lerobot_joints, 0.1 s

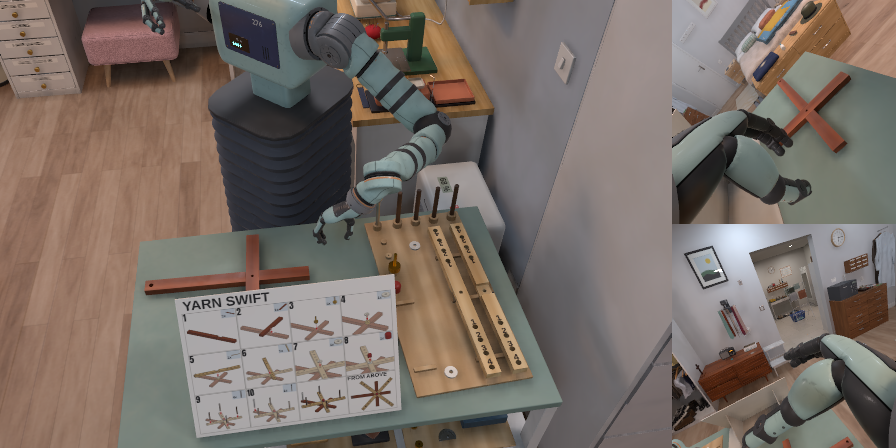R joints 102 56 -50 129 -134 68 -62, 342 72 595, -2 91 -42, 100 4 4, 81, tips 13 -10 103, 18 89 104, 3 90 105. L joints -12 54 23 108 114 -95 -18, 327 448 169, 1 0 -100, -70 72 -1, 40, tips 13 -13 104, 20 -65 105, 5 -66 106. Torso joints 350. Base. Camera 1091 1012 1185, -56 -41 -72, -59 81 -1
{"right_j1.pos": 102.3, "right_j2.pos": 55.6, "right_j3.pos": -50.4, "right_j4.pos": 128.7, "right_j5.pos": -134.3, "right_j6.pos": 67.8, "right_j7.pos": -62.1, "right_grip.pos": 100, "right_thumb_x.pos": 12.6, "right_thumb_y.pos": -10.3, "right_thumb_z.pos": 103.3, "right_index_x.pos": 17.8, "right_index_y.pos": 89.0, "right_index_z.pos": 104.3, "right_middle_x.pos": 3.4, "right_middle_y.pos": 89.6, "right_middle_z.pos": 105.3, "left_j1.pos": -12.2, "left_j2.pos": 54.5, "left_j3.pos": 23.3, "left_j4.pos": 107.7, "left_j5.pos": 114.1, "left_j6.pos": -94.8, "left_j7.pos": -18.1, "left_grip.pos": 50, "left_thumb_x.pos": 12.6, "left_thumb_y.pos": -12.8, "left_thumb_z.pos": 104.4, "left_index_x.pos": 20.4, "left_index_y.pos": -65.4, "left_index_z.pos": 105.1, "left_middle_x.pos": 4.9, "left_middle_y.pos": -65.5, "left_middle_z.pos": 105.6, "t1.pos": 350.1, "forward.pos": 0.0, "left.pos": 0.0, "turn_left.pos": 0.0}

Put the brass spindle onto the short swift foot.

{"right_j1.pos": 102.5, "right_j2.pos": 55.5, "right_j3.pos": -50.4, "right_j4.pos": 128.6, "right_j5.pos": -134.1, "right_j6.pos": 67.9, "right_j7.pos": -62.2, "right_grip.pos": 100, "right_thumb_x.pos": 12.6, "right_thumb_y.pos": -10.3, "right_thumb_z.pos": 103.3, "right_index_x.pos": 17.8, "right_index_y.pos": 89.0, "right_index_z.pos": 104.3, "right_middle_x.pos": 3.4, "right_middle_y.pos": 89.6, "right_middle_z.pos": 105.3, "left_j1.pos": -18.9, "left_j2.pos": 53.4, "left_j3.pos": 29.7, "left_j4.pos": 104.9, "left_j5.pos": 118.4, "left_j6.pos": -97.2, "left_j7.pos": -25.3, "left_grip.pos": 49, "left_thumb_x.pos": 12.5, "left_thumb_y.pos": -13.3, "left_thumb_z.pos": 104.4, "left_index_x.pos": 20.4, "left_index_y.pos": -65.2, "left_index_z.pos": 105.1, "left_middle_x.pos": 4.9, "left_middle_y.pos": -65.4, "left_middle_z.pos": 105.5, "t1.pos": 349.0, "forward.pos": 0.0, "left.pos": 0.0, "turn_left.pos": 0.0}
